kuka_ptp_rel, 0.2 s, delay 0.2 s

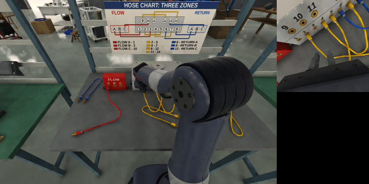R joints -19 23 89 -21 50 49, 539 103 101, 39 -15 -91, -33 -94 1, 26. Torso joints 405. Base. Head 0 44. Camera 23 154 585, 72 0 -69, 0 -100 0

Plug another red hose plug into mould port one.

PTP_REL {A1 -7.20, A2 1.12, A3 -2.12, A4 0.24, A5 6.55, A6 12.74}
